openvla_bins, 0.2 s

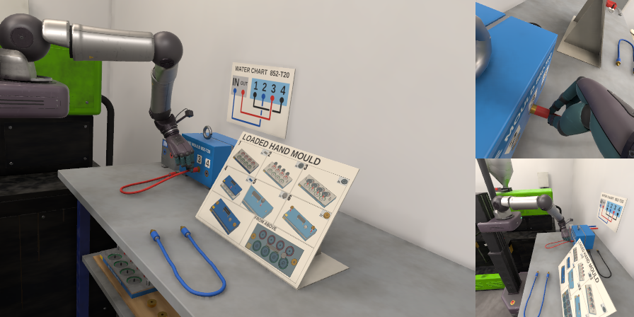R -179 36 1404, 13 86 49, 58 33 -74, 0, tips 12 38 124, 16 56 127, 6 45 63, -10 43 56, -22 42 51. Base. Camera 464, 11 -96 -24

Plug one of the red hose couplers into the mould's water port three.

128 128 128 128 128 128 0 128 128 128 128 128 128 128 128 128 128 128 128 128 128 128 128 128 128
